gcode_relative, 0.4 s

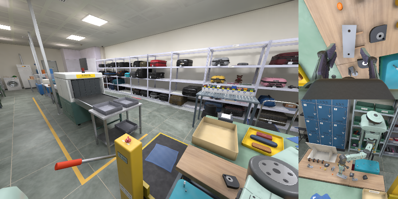R 796 -352 92, 0 0 -100, -96 28 0, 70. Base. Head 37 17. Camera 230 57 534, 76 58 -29, 61 -80 0

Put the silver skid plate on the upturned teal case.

G91 G1 X-0.5 Y0.8 Z-11.0
